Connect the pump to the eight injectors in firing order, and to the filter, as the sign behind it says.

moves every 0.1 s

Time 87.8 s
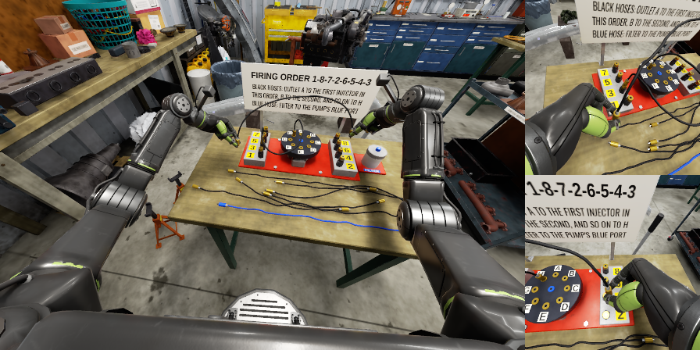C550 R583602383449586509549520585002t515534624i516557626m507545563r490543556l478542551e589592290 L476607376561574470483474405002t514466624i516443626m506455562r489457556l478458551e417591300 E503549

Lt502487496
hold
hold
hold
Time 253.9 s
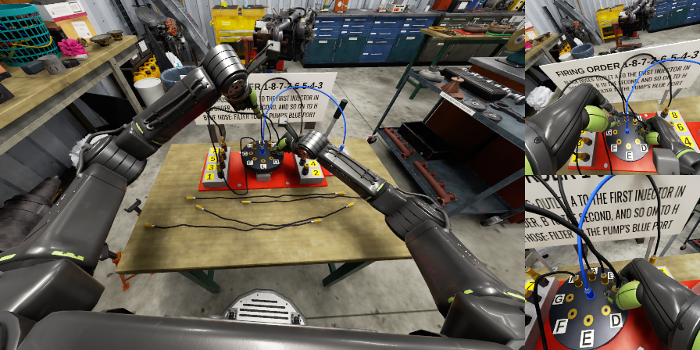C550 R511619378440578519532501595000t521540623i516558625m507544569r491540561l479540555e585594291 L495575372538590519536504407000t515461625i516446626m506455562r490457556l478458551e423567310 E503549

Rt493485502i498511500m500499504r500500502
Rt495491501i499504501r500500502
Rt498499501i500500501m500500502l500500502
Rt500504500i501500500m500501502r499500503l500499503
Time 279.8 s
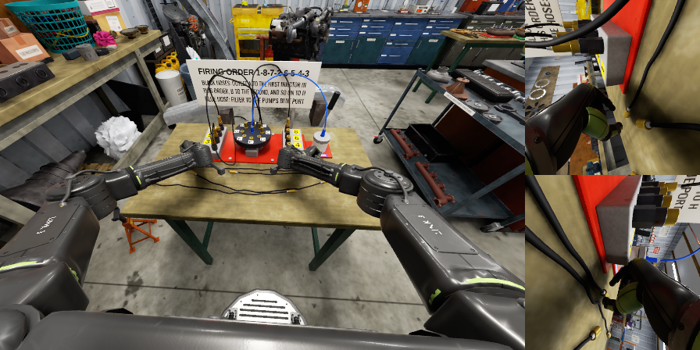C550 R558641378576564492512497599014t515526624i515567625m506544574r490540566l478539560e566583302 L416636381423564506493502400015t515474624i515432625m506456574r490459566l479461559e405582297 E503549

R506497497500497500500 L500501499
R508497496500495500500 L501502499
R508498496500495500500 L502501499
R506499497500495500500 L501500499
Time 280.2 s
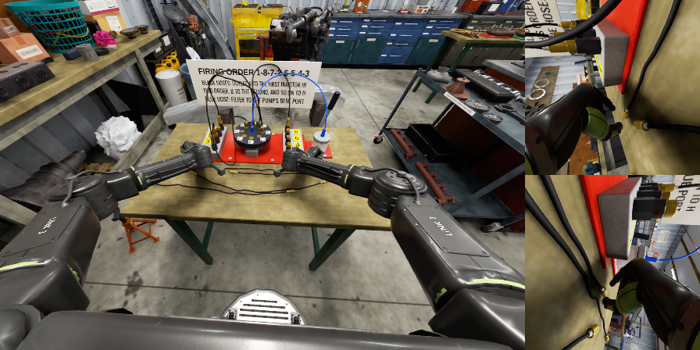C550 R560641377577564497506497600014t515526624i515567625m506544574r490540566l478539560e572582301 L416638381423564506493502400015t515474624i515432625m506456574r490459566l479461559e405582297 E503549

R504500497500495500500 L500501499
R503502497500495500500 L500502500
R503503497500495500500 L501503500
R501503498 L501504499501501500500
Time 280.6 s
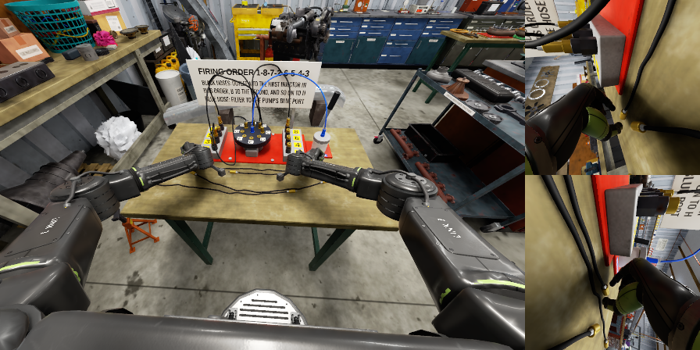C550 R561642376577564503498497600014t515526624i515567625m506544574r490540566l478539560e577582300 L416639382423564506493502400015t515474624i515432625m506456574r490459566l479461559e405583297 E503549

R498503498500499500500 L501507499
R496502499 L500508499
R495501499 L501506499
R495501499 L501504499
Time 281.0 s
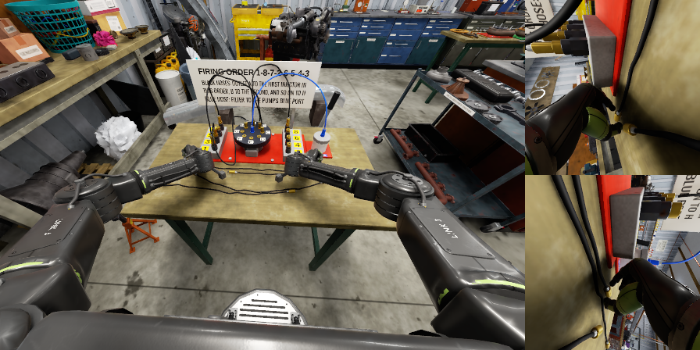C550 R560643377577564503498497600014t513526624i515567625m506544574r490540566l478539560e576583300 L416643382423564507493502400015t515474624i515432625m506456574r490459566l479461559e406584297 E503549

R496501499 L501503499
R497501499i500501500
Rt503500500
Rt504500500 L500500500
Rt503505500i500495500 Lt501495500i500504500
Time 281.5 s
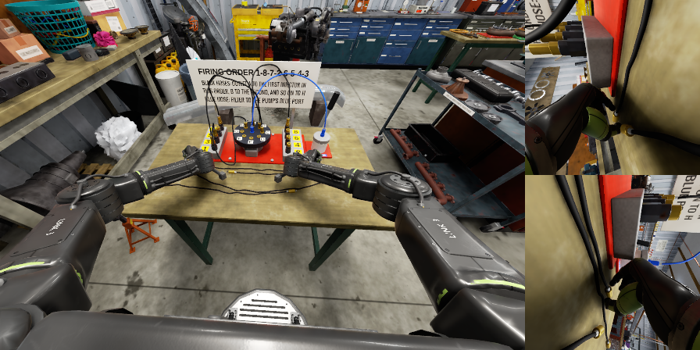C550 R559643377577564504498497600014t512526624i515567625m506544574r490540566l478539560e575584301 L416643382423564507493502400015t513474624i515432625m506456574r490459566l479461559e407585297 E503549

hold
Ri501495500 Lt502494500i500504500
Rt502505500i501493500 Lt502495500i500504500
Ri501493500 Lt502495500i500504500
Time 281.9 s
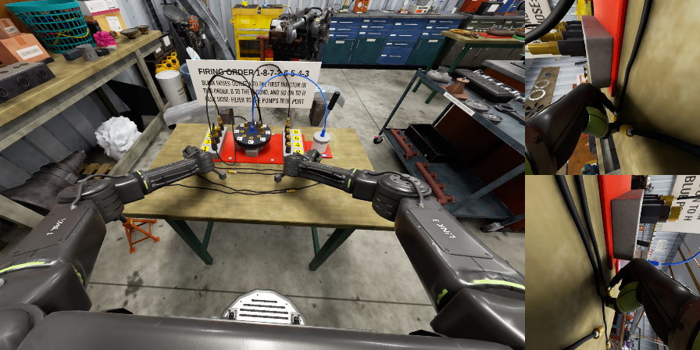C550 R559643377577564504498497600008t513531624i515564626m506544574r490540566l478539560e575584301 L416643382423564507493502400008t513470625i515436625m506456574r490459566l479461559e407585297 E503549

Rt502504500i501493499 Lt502494500i501504500
Rt501504500i501491499 Lt502494500i501505500
Rt501504500i501491499 Lt502494500i501505500
Rt501502499i501494498 Lt501498500i500502500
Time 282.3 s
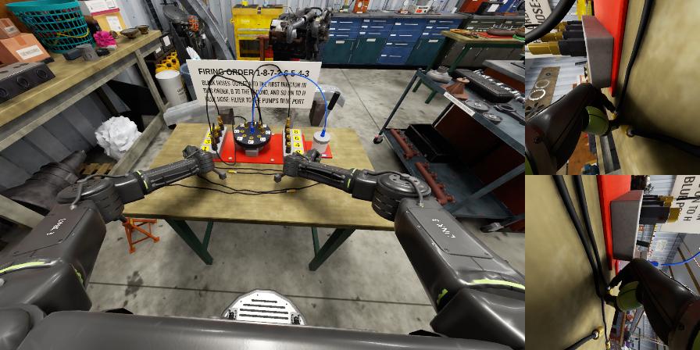C550 R559643377577564504498497600003t514534625i515560627m506544574r490540566l478539560e575584301 L416643382423564507493503400003t514465625i516439626m506456574r490459566l479461559e407585297 E503549

Rt502507497i502490496m500500498r500501498l501501498 Lt502494498i501506498
Rt502512495i502486494m500500497r500500497 Lt502489496i501511496m500500497r500500497l500499498
Rt502513496l501501497 Lt502486495i502514495l501500497
Rm500500497r500500497l501500497 Lm500500497r500500497l501499497
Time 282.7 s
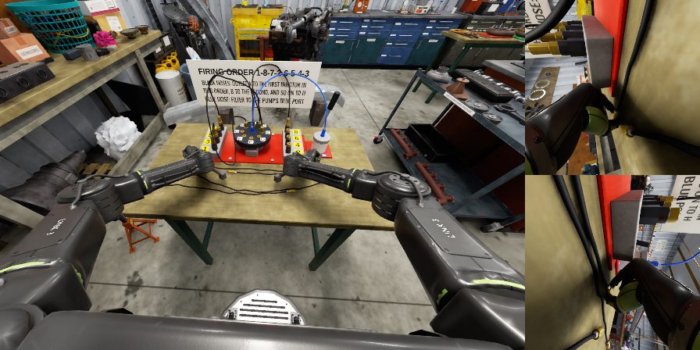C550 R559643377577564504498497600001t514535624i516559626m506544572r490540564l479540558e575584300 L416643382423564507493503400001t514464624i516440626m506456572r490459564l478461558e407585297 E503549

Rm500500497r500500497 Lt502486495m500500497r500500497l501499498
Rm500500497r500500497l500500498 Lm500500497r500500497l501499498
Ri503486495m500500497r500500497l500500498 Lt502487496m500500497l500500498
Lm500500497r500500497l500500498
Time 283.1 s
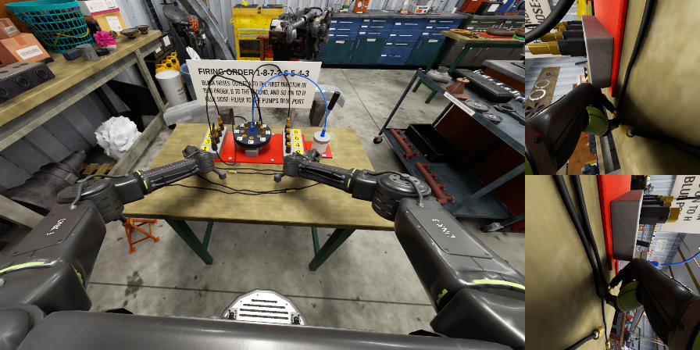C550 R559643377577564504498497600001t514535624i516559626m506544569r490540561l479540555e575584300 L416643382423564507493503400001t514464624i516440626m506456569r490459561l479460555e407585297 E503549

R501499498t503519493i504479491m500500497r500501497l500501498 L500498498t503480492i504521491m500500497l500500498
R501496498t503527489i505471486m500500497l500501498 L500495498t504472487i505529486m500500497r500499497l500499498e500495503
R500494496t504527488m500500497r500501498 L501492497t504474489i505526488m500500497l500499498
R500492494t503524490i503474488m500500497r500501498l500501498 L501491495t503483494i502518493m500500497l500499498
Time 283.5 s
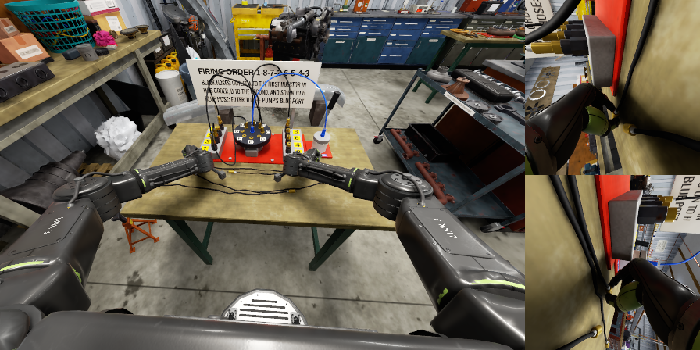C550 R559642376577564504498497600000t513536624i517558626m506544565r490541558l478541552e576583300 L416642381423564507493502400000t513463624i517441625m507456565r490459558l478459552e406583297 E503549

R501491491t504516495i502482493 L501491491t503487496i501514495r500499498
R500491487t503511496i501486495m500501498 L500490489m500499498
R500491483r499501499e510494499 L500490485r499499499
R499490479t503512496 L500490481r499499500
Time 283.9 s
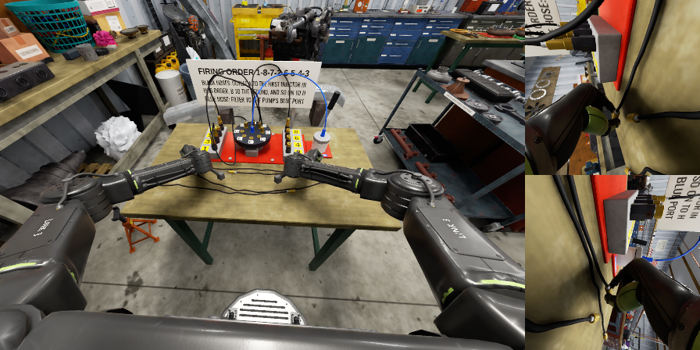C550 R558639371577564504498497600002t514535624i516558626m506545563r490542556l478541551e580581300 L416639377423564507492502400001t514464624i516441625m507455563r490458556l478459551e402582295 E503549

R499487474r500502499 L500488476
R497484468 L500484472
R497480470t502514495i503485494r500501500 L501480473t503484495i502515495
R497477478t502517494i503482493 L503477479t503481493i503518493
